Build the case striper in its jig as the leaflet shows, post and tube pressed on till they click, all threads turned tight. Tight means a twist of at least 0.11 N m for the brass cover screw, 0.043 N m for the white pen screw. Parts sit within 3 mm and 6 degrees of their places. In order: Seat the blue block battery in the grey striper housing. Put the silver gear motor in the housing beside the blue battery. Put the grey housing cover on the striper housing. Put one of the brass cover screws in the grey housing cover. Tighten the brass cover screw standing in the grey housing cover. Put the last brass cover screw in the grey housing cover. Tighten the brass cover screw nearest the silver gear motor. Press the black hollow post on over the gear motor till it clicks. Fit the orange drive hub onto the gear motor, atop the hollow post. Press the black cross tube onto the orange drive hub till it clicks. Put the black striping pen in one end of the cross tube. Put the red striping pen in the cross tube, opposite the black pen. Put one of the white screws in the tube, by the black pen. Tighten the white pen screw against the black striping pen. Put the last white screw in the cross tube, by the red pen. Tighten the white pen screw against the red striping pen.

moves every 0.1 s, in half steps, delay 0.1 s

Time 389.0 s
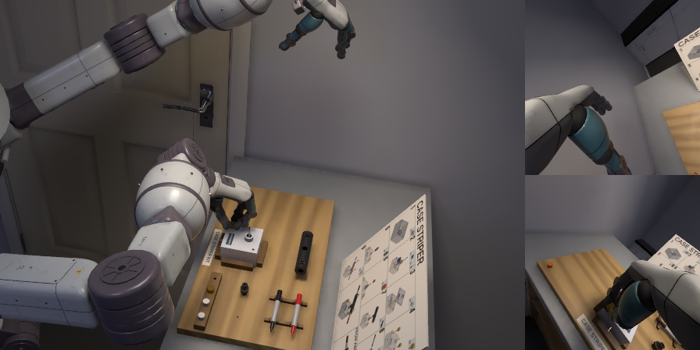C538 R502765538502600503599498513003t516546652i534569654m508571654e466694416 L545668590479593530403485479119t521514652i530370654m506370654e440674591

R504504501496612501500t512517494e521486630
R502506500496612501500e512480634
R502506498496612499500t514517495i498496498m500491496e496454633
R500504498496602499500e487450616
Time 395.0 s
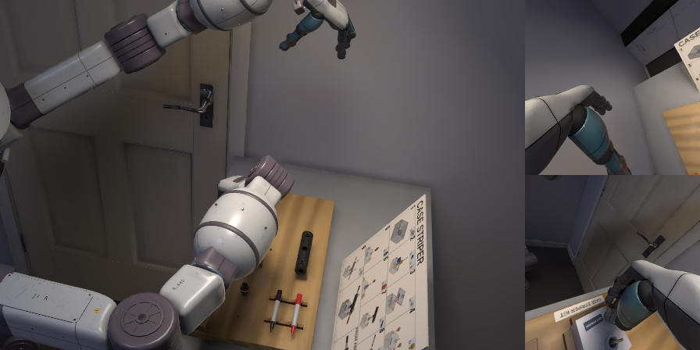C538 R503764537498600504452495588009t522542653i533571655m509572655e470719416 L545668590479593530403485479119t521514652i530370654m506370654e440674591

R500504500500522500500
R498506500500542500500t502518494i499491497m499490496e485480461
R498506500502562500500
R498506500502574500500e473454444
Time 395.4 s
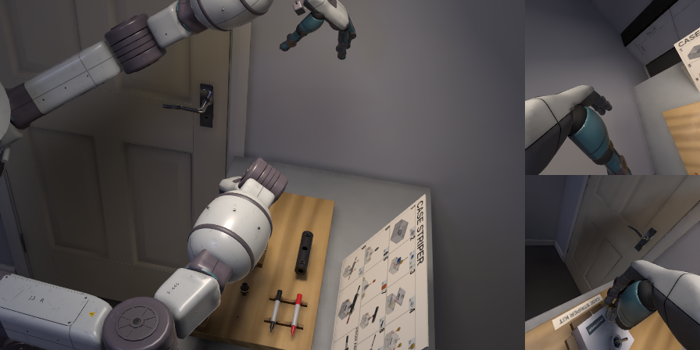C538 R503765537498600504470496595005t520545653i534569654m508572654e469717412 L545668590479593530403485479119t521514652i530370654m506370654e440674591

R498506500502576500500
R498506500502572500500
R500506500502568500500t508517495m500489495e478434478
R500506500502566500500
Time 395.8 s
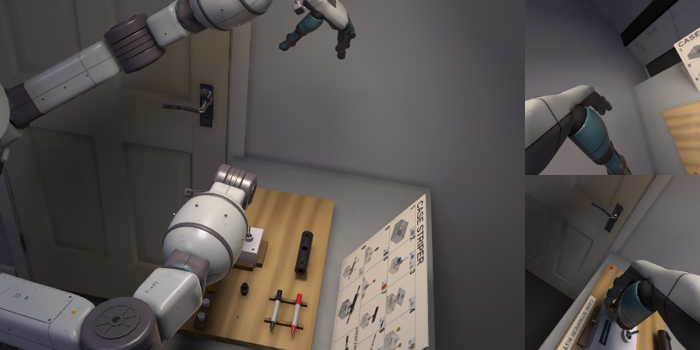C538 R502765537500600504521496598003t515546652i534566653m508573655e464707403 L545668590479593530403485479119t521514652i530370654m506370654e440674591

R500506500500566500500t512517495i498497498m500487494e490456500
R500506500500566500500e501496504
R502506500500572500500t512516495m499487495e514534513
R502506500500580500500e522546524
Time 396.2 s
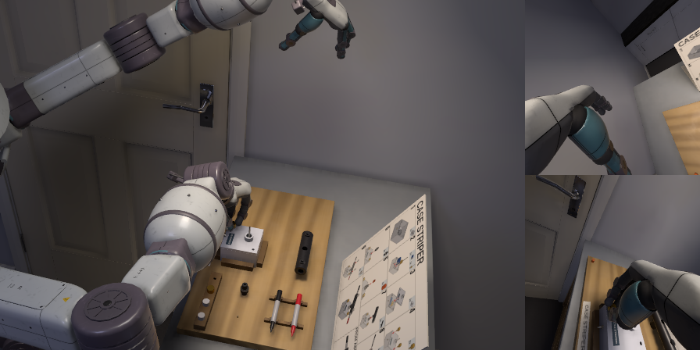C538 R502765538501600504562496579003t516546652i533564652m509575655e462699403 L545668590479593530403485479119t521514652i530370654m506370654e440674591

R504506501500588500500
R504506499500594500500i500500501
R505506497498592500500t503515495i500502501m499484493
R505506497498576500500i500503502m499482492e520478579
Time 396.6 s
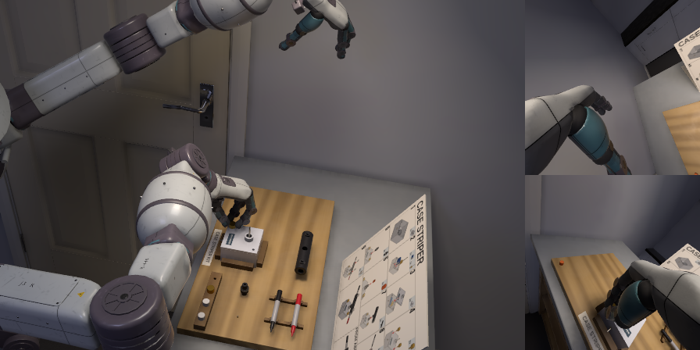C538 R501765538502600504596497529001t524547652i532561651m509576656e466703411 L545668590479593530403485479119t521514652i530370654m506370654e440674591

R505506497496554499500
R505506495496528499500
hold
R503508492498504500500
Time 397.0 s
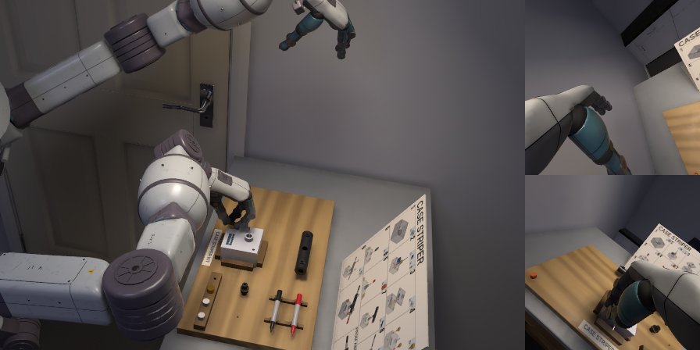C538 R502764539503600502600497499000t523547652i532560651m508575656e469700423 L545668590479593530403485479119t521514652i530370654m506370654e440674591

hold
hold
R501504496498496500500t502509497i500503501m500489495
R500500498500488500500t500502499i500501500m500498499
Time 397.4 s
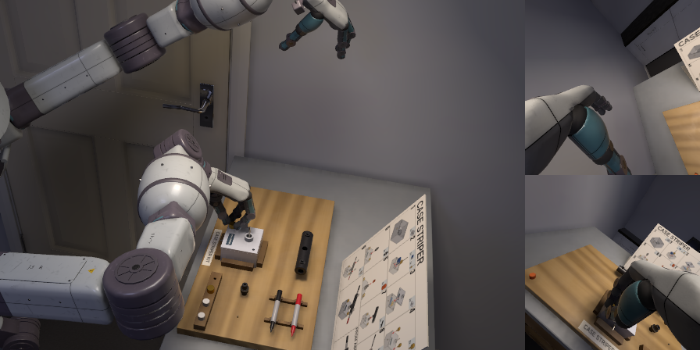C538 R502764539503600502600497498000t523547652i532561651m508575656e469700423 L545668590479593530403485479119t521514652i530370654m506370654e440674591

R501498496500472500500t500499500m500501500
R503498494500456500500
R503498492498432500500t500499500i500501500m500501500e481518427
R504500491498414500500i500501500m500501500e475520416
